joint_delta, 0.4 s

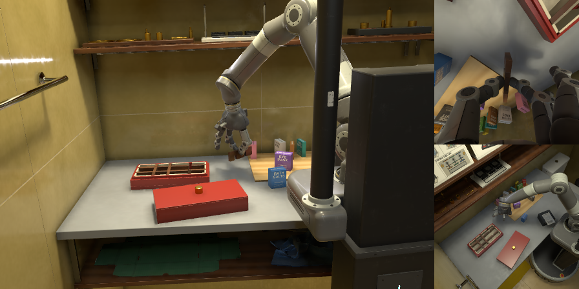R joints -22 30 11 101 -38 55 -3, 587 239 109, 17 -13 -98, 82 57 7, 4, tips 0 -15 175, 30 95 176, 0 13 178, -30 98 176. Torso joints 720. Camera -865 492 606, 95 -11 -31, -13 -99 -4

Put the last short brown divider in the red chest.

R439534463431500586644496t500522488i500500500m500465480r500500500
